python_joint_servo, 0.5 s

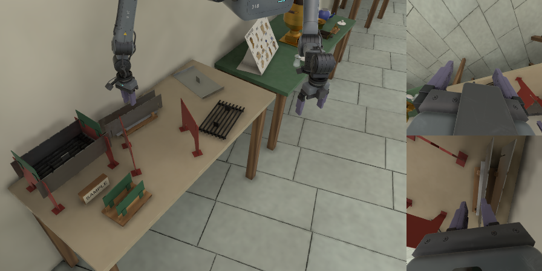R joints 16 113 -98 100 -9 13 -41, 44 -682 954, 0 0 -100, -81 -58 0, 32. L joints 35 -16 -31 77 14 -115 21, 533 -46 1071, 0 0 -100, 0 -100 0, 94. Torso joints 563. Base. Camera 1305 -846 1937, -65 28 -71, 40 92 -1
right.servo_j([0.285, 1.972, -1.706, 1.737, -0.163, 0.222, -0.714])
right.gripper.move(0.032)
left.servo_j([0.615, -0.277, -0.541, 1.337, 0.253, -2.008, 0.363])
left.gripper.move(0.094)
torso.move(0.563)
base.move(0.000, 0.000, 0.000)

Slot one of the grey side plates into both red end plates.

right.servo_j([0.328, 1.839, -1.937, 1.677, 0.029, 0.149, -0.464])
left.servo_j([0.615, -0.278, -0.541, 1.335, 0.253, -2.007, 0.364])
